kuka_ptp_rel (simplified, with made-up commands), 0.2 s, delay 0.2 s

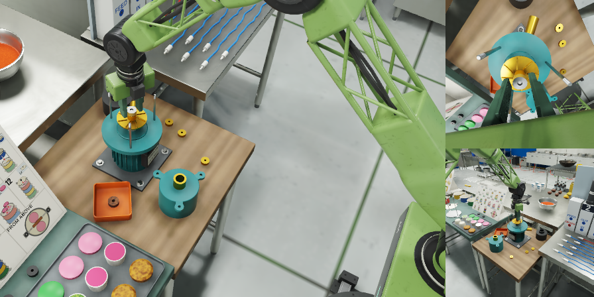R joints 0 46 94 0 41 -152, 920 2 208, 0 0 -100, -46 -89 0, 34. Torso joints 681. Base. Camera 417 723 1190, 19 -59 -78, -88 -45 12

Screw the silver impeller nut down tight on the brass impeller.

PTP_REL {A1 0.00, A2 0.00, A3 -0.01, A4 -0.01, A5 0.01, A6 -0.21}
